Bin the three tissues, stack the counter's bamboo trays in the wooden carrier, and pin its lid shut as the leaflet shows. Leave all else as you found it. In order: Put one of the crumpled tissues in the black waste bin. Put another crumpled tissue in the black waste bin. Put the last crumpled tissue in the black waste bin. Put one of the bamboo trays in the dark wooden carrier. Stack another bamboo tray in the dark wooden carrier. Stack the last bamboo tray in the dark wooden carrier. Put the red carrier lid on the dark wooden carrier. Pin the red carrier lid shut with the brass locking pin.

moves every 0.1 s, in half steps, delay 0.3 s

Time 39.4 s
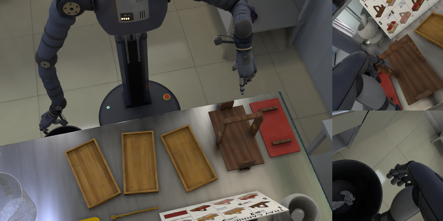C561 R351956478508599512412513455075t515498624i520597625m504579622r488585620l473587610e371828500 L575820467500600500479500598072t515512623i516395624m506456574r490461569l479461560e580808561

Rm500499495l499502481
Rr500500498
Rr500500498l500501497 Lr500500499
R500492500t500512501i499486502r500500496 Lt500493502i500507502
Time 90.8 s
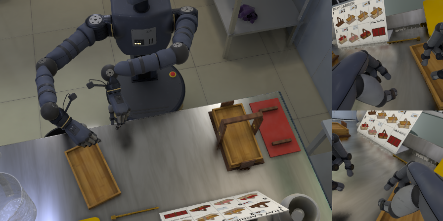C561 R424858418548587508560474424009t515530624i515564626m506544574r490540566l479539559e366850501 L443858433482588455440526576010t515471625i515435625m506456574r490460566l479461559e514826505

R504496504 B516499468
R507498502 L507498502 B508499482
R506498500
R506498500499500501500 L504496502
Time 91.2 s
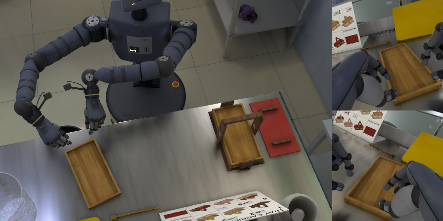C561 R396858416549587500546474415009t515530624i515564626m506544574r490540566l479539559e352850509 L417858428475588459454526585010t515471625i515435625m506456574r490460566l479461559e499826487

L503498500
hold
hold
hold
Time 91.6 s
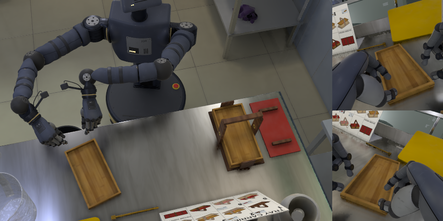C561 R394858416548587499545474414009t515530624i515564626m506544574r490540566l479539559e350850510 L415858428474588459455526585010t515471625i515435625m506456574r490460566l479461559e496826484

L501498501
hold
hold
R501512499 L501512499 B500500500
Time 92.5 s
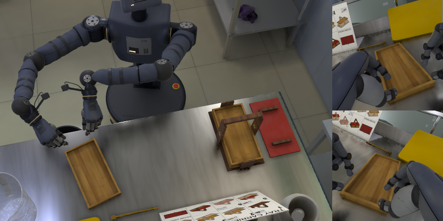C561 R394860416548587499545474414009t515530624i515564626m506544574r490540566l479539559e350851510 L416859428474588459455526585010t515471625i515435625m506456574r490460566l479461559e497827483

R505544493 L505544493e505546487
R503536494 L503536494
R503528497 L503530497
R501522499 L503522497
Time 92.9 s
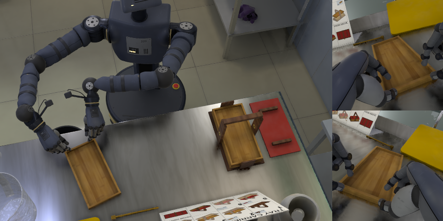C561 R396872414548587499545474414009t515530624i515564626m506544574r490540566l479539559e350856510 L417872425474588459455526586010t515471625i515435625m506456574r490460566l479461559e498837480

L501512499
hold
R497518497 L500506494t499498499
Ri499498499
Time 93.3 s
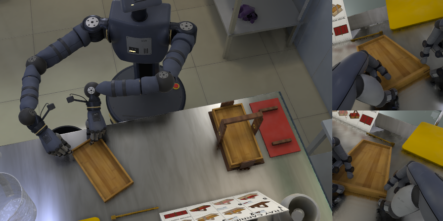C561 R397876413549587498545473415010t515530624i515565626m506544574r490540566l479539559e350858510 L417878425474588459455526586011t516472625i515435625m506456574r490460566l479461559e499842478

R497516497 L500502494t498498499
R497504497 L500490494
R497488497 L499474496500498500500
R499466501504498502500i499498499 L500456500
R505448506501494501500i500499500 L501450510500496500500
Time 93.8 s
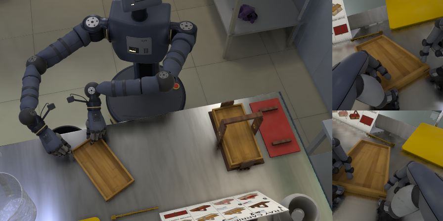C561 R397877413549587498545472415010t515530624i515565625m506544574r490540566l479539559e350859510 L418878425474588460455526586011t516472624i515435625m506456574r490460566l479461559e499843478

R512458510499486501500i500501500 L506460524500486500500t501500500
R518480514500478500500 L507480534500476500500e475482514
R518492514500476500500 L504494531500476500500e472486514
R514494512500482500500 L503496524500482500500
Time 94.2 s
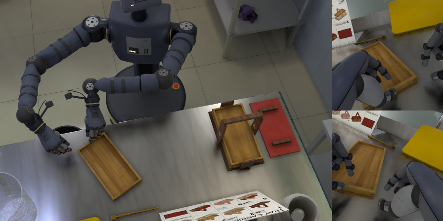C561 R397871413548588500547474415009t515530624i515563625m506544574r490540566l479539559e351856508 L418871425475588459454526585009t514470624i515435625m506456574r490460566l479461559e498839479

R510496508500490500500 L504496516500490500500
hold
hold
hold
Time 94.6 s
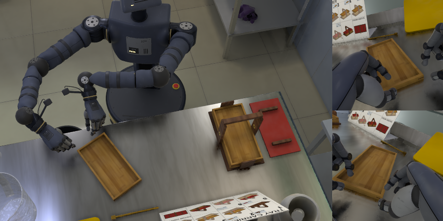C561 R400868417548588507560474424009t515530624i515564625m506544574r490540566l479539559e354855505 L419868432481587455440526576009t515470624i515435625m506456574r490460566l479461559e493836482

hold
R514492503 L514494503
R525486507 L525486507
R532482509e499488501 L534482507
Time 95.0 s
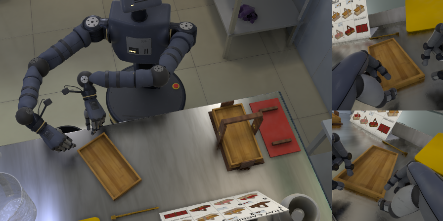C561 R400868417548588508560474424009t515530624i515564625m506544574r490540566l479539559e355855505 L419868432482588455440526575009t515470624i515435625m506456574r490460566l479461559e493836482

R529482508e497486503 L531482507
R518488505 L518490505
hold
hold
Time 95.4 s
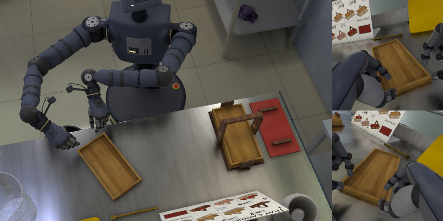C561 R406865418547588508560474424009t515530624i515564625m506544574r490540566l479539559e354853505 L425865433482587455440526575009t515470624i515435625m506456574r490460566l479461559e497835480

hold
R501508499 L501508499
R504518496 L504516496
R507530493 L506530492
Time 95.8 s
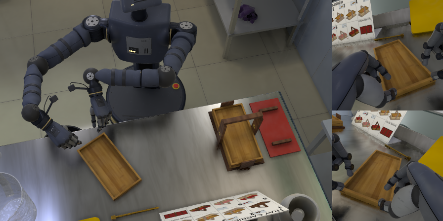C561 R407864418547588508560474424009t515530624i515564625m506544574r490540566l479539559e354852505 L426864433482588455440526576009t515470624i515435625m506456574r490460566l479461559e500834480

R506536492 L506536492
R506538492 L507538493
R505534493 L507536493
R504530496 L504530496
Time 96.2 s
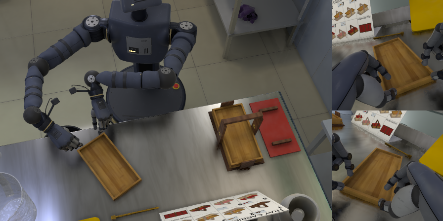C561 R408869417547588508560474424009t515530624i515564625m506544574r490540566l479539559e354854505 L427869432482588455440526576009t515470624i515435625m506456574r490460566l479461559e500836479

R504526496 L503526497
R504522499 L501520499
R501516499 L501518499
R500508500 L501510499
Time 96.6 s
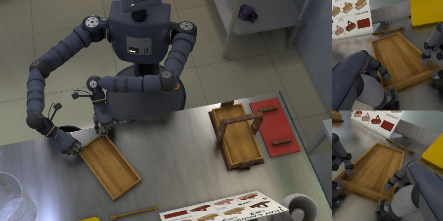C561 R409876416548588508560474424009t515530624i515564625m506544574r490540566l479539559e355858504 L428876431482588455440526576009t515470624i515435625m506456574r490460566l479461559e502840478

Lt500501501
hold
Lt499502501
Rt499502501i500498501 Lt499498500i500503500
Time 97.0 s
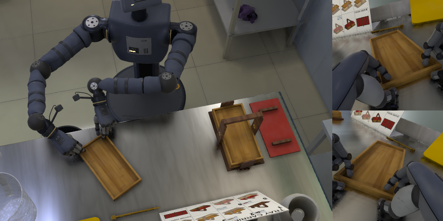C561 R409878416548588508560474424009t515530624i515564625m506544574r490540566l479539559e355860504 L428879431482587455440526575009t516469624i515435625m506456574r490460566l479461559e502842477

Rt499503500i500497500 Lt499496500i500504500
Rt499504500i500496500 Li500504500
Rt500505500i501494500 Lt499496500i500504500
R501502499 Lt499497500i500504500
Rt500503500i501495500 Lt499497500i500505500
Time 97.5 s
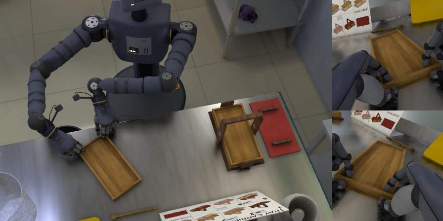C561 R409879416547588508560474424005t515533624i515562625m506544574r490540566l479539559e355860504 L428879431482587455440526576004t516467624i515438625m506456574r490460566l479461559e502842477

Rt499500500i500494500 Lt499502500i500505500
Rt500506498i501493498 Lt499499500i500501500
Rt501519493i503481492m500500497r500500498l500500498 Lt500487496i502512495m500500498r500500498l500500499
Rt503530486i506472484r500500497 Lt502475489i504523488m500500497r500500497l500500497
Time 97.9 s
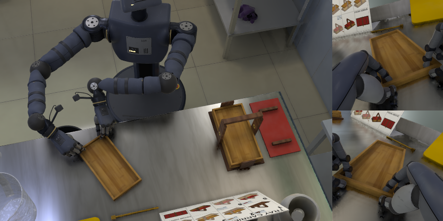C561 R409879416547588508560474424000t516536625i516558626m506544574r490540566l479539559e355860504 L428879431482588455440526576000t516464624i516442626m506456574r490460566l479461559e502842477

Rt503525489i505477488m500500497l501500497 Lt504467484i507530483m500500497l501500497
R500496500497500497500t501516494i503485493m500500497r500500497l501501497 L500496500496500498500t502476489i504523489m500500497r500500497
R499490501495500494500t501513495i503486494m500500497r500500497 L499490501493500495500i504524488m500500497r500500497l501499497e494484505
R497486503492500494500m500500497l501501498 L497486503492500494500t501484494i503517493m500500497
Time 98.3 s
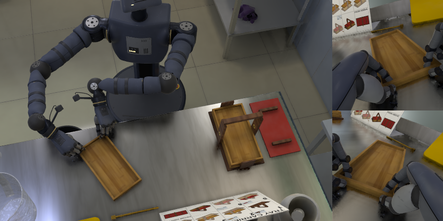C561 R409879416547588508560474424000t516538624i516555625m506544572r490540564l478539558e355860504 L428879431482588455440526576000t516462624i517444625m506456572r490460564l479461558e502842477

R498484504492500494500i502485494m500500497r500500497l500500498e491498505 L498484504492500494500t501488496i503514495m500500497r500500497
R500484503492500494500t501514495i502483493m500500497l500500498 L500484503492500494500m500500497r500500497l500500498
R500486503492500494500t501517493i503479491m500500497r500501497l500500498 L500486503492500494500m500500497l500500498
R500486503490500492500t500512496i503484494m500500497l500501498 L499488501492500494500m500500497r500499497
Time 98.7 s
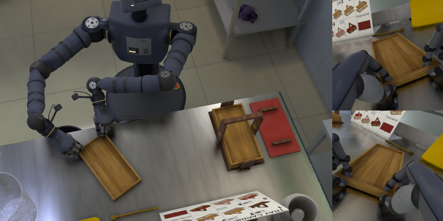C561 R409878416550586505559470425000t516538624i517557625m506544569r490540561l479540555e354861505 L428878431484586452441530574000t516461623i516444625m506456569r490460561l479460555e501840478

R499484501490500492500m500500497r500501498 L499486501490500492500t500485494i502519492m500500497l500499499
R498480504493502493500r500501498 L499480501490502492500t501482493i503522490l500499499
R500472506493504493500t500515494i503480491m500501498l500501499 L500472500492506494500t501479491i504526488m500499498r499499499
R498456507493510495500t501518493i504476489r499501499 L504456499494512497500t502476489i506528485l500499499
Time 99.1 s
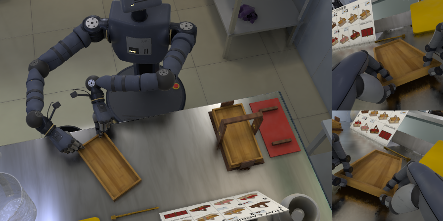C561 R409874416554584499557462428000t516539623i516558626m506544565r490541557l479541552e352861507 L428874431488584447442538572000t517461624i517442626m506456565r490459558l479460552e499838479

R497444508496516498500t501521491i505473487r499502499 L506442495497516497500t501479491i505526488r500499499
R497436511499520499500t501517493i505476489 L507438493499520499500t501477489i506529485r500498499
R497438511499520499500t501520492i505473487e481466523 L506442495500520500500t502474487i507531483e538466500
R498452507499516499500t501523490i506470485e485468519 L506452495499516501500t502473487i507532482e531470501
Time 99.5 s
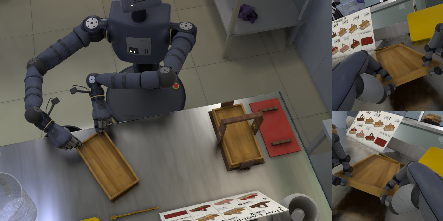C561 R408867417557582492552457426000t516540623i516558626m506545563r490542556l478542551e350861510 L428867431488582443448543574000t517460623i516442626m506455563r490458556l478459551e500835479

R500464506500512500500t502526488i507467482e491478514 L504464496497512500500i507533482
R500480503500506500500t502527487i507466481 L501480499
Li507532482
hold
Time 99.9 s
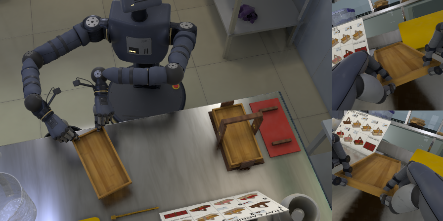C561 R408855418556581485542456420000t516540623i516558626m506545563r490543556l478542551e346854514 L429855429481581445458544580000t517460623i516443625m506455563r490457556l478458551e508828479

L500500500
B499500501
B493500509
B481500523
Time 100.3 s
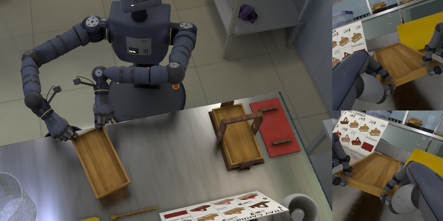C561 R407854418555582484541457419000t516540623i516558626m506545563r490543556l478542551e346853515 L429854429480581445460544580000t517460623i516443626m506455563r490457556l478458551e509827479

R504496504 L504496504 B467499539
R507492507497500500500 B455498552
R507492507t501526487 L507494507 B447497562
B442496568
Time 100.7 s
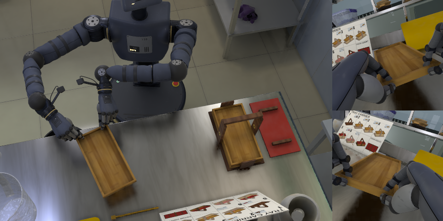C561 R414855420556582487544457421000t516540623i516558626m506545563r490543556l478542551e348853515 L435855432483582445456544579000t517460623i516443626m506455563r490457556l478458551e512827484

R501500501 B440496570
B442497566
R499498501 B448497559
Lt501474487 B457498550
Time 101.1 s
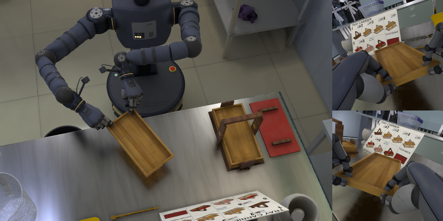C561 R446854437558582498559457432000t516541623i516558626m506545563r490543556l478542551e361853515 L465854452493581442442544568000t517460623i516443625m506455563r490457556l478458551e529827515

B469499536
R497502497 L499502496 B482499520
R494502497t501525488 L496502496
R496502496 L496502496
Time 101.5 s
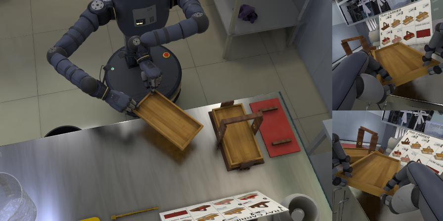C561 R470853456557582507569456442000t516541623i516558626m506545563r490543556l478542551e374853519 L485854475503581442431544558000t517460623i516443625m506455563r490457556l478458551e538827549

hold
hold
hold
hold
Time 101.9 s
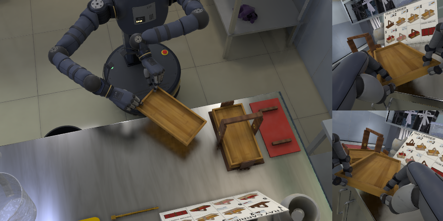C561 R472854458557582508570456444000t516541623i516558626m506545563r490543556l478542551e375853521 L487854477504581442430544556000t517460623i516443625m506455563r490457556l478458551e539827556

hold
R508500509499504499500 L511500506499504499500
R516498521499508499500 L523498517499508499500t500474488i507533481
R527496535499514499500 L540498526499514499500
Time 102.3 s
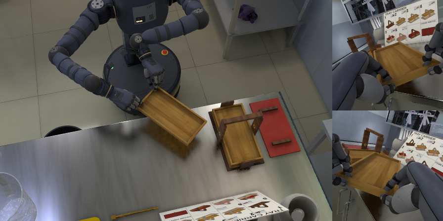C561 R472854458557582508570456444000t516541623i516558626m506545563r490543556l478542551e376853521 L487854477505581442430544556000t517460623i516443626m506455563r490457556l478458551e539827556

R536498546499520499500t500525488i507465480 L551498532499520499500
R547500557499526499500 L565498541499526499500e604502546
R556498568499528499500 L573498547499528499500e616504562
R560498575497530497500 L578498550497530497500e617510575
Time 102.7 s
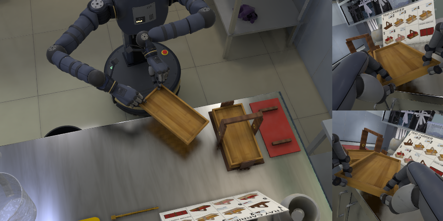C561 R476854463558581504565456438000t516541623i516558626m506545563r490543556l478542551e373852522 L493854481501581441435545561000t517460623i516443625m506455563r490457556l478458551e547827558

R560498575497530497500 L577498549497532497500e612518584
R560498572497532497500 L576498547499532499500e605524594
R562498571497532497500 L576498545499530499500e594528601
R569496570497530497500 L580500546499530499500e587534610
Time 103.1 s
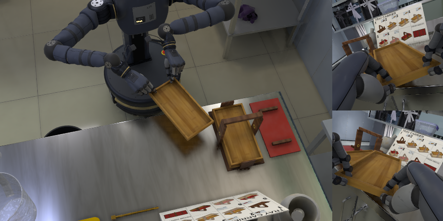C561 R488854477558581490551455427000t516541623i516558626m506545563r490543556l478542551e372846523 L508854491489580442450546573000t516461623i516443625m506455563r490457556l478458551e570829571

R575496567497528497500 L584500545499526499500e574532614
R582498555499520499500 L589498538497518500500e556526609
R586500541499510499500t499524489 L588498531497510500500
R585500525 L585500525
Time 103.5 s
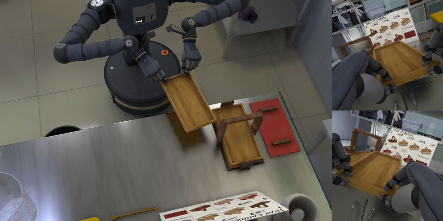C561 R502854492556580476533453418000t516540623i516558626m506545563r490543556l478542551e384843517 L524854501477580445468547582000t516461623i516443625m506455563r490457556l478458551e591835593

R584500518500498500500 L584500521500500500500
R584498518e585490498 L584498518500496500500
R584498518e585486504 L584498518
R579498515497496500500 L578498518499496499500
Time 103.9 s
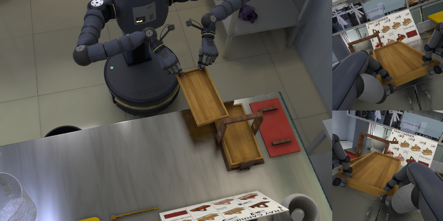C561 R518854499554579472526452416000t516540623i516558626m506545563r490543556l478542551e408840512 L541854507474580446474548584000t516461623i516443625m506455563r490457556l478458551e601840614

R570498515 L570498517
R553500511499498499500 L552500512500498500500
R536498507499498499500 L536498507
R517498504 L518498505
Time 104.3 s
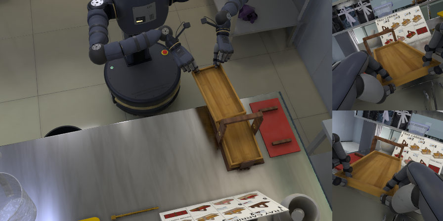C561 R538854503555580474529453417000t516540623i516557626m506545563r490543556l478542551e426838512 L561854512475580445471548583000t516461623i516443625m506455563r490457556l478458551e603844627

R504498502
hold
hold
hold
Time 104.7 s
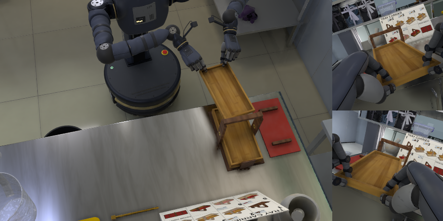C561 R545854505555579474530452417000t516540623i516557626m506545563r490543556l478542551e434838514 L568854513475580445471548583000t516461623i516443625m506455563r490457556l478458551e603845632

Lt499474488i507534480
hold
R496498501 L497498500
hold
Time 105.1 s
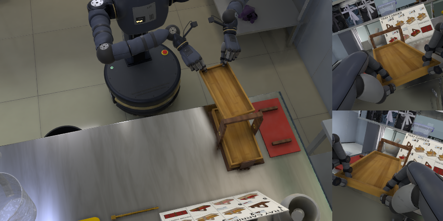C561 R545854505555579474530452417000t516540623i516557626m506545563r490543556l478542551e434839514 L568854513475580445471548583000t516461623i516443625m506455563r490457556l478458551e603845632

hold
hold
R498498486500498500500 L496498487500498500500
R494498473503498500500e486498497 L494498473503498500500e496482471
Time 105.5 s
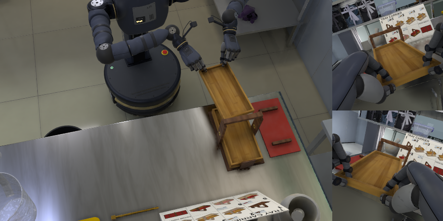C561 R545854505555579474530452417000t516540623i516557626m506545563r490543556l478542551e434839514 L567854513475580445471548583000t516461623i516443625m506455563r490457556l478458551e603845632

R489498461506498500500i507465479 L489498464504498502500e495478462
R489498461 L488496463e495488459
R499498466501502501500 L499498463501502499500
R513498469500504500500 L516498464500504500500
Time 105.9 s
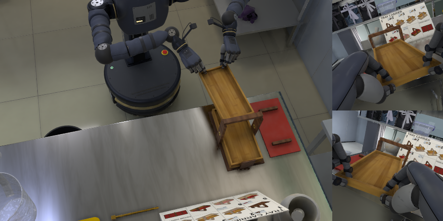C561 R544854501555580476530454417000t516540623i516557626m506545563r490543556l478542551e432839513 L567854509476581446470546583000t516461623i516443625m506455563r490457556l478458551e603844629

R528498472499508499500 L533498462500508500500
R538500468499512499500 L543500455499512499500
R542500454497512500500 L547500441497512500500
R540500437499510501500e549496515 L542500427497510500500
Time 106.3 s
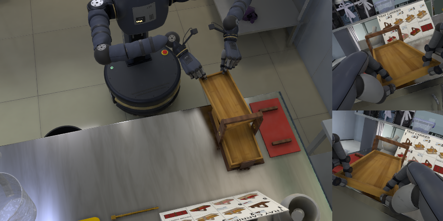C561 R545854493554581477529456415000t516540623i516557626m506545563r490543556l478542551e431839513 L568853501474582448471544585000t516461623i516443625m506455563r490457556l478458551e602842621

R535502425500508500500e543498515 L536502418499506499500
R530502424499506499500e542508513 L532504417499504499500
R525510426e538514512 L528510423
R522514432e535516512 L522512432
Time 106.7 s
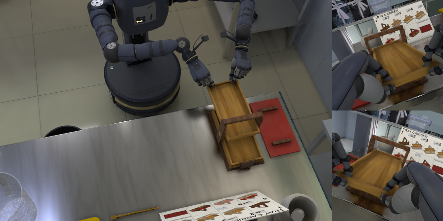C561 R554854482551581473523456413000t516540623i516557626m506545563r490543556l478542551e442839516 L577854488470582451478544587000t516461623i516444625m506455563r490457556l478458551e601842612

R512512445e525510510 L514512447
R509506462 L509506462
R504500483 L504502483
R502498496 L502498496
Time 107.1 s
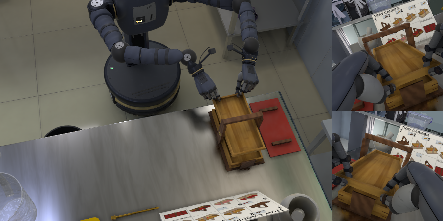C561 R559857466551581472521457412000t516540623i516557625m506545563r490543556l478542551e450842518 L582856472469582452480544587000t516461623i516443625m506455563r490457556l478458551e595844596

hold
hold
hold
R498510504 L500510503
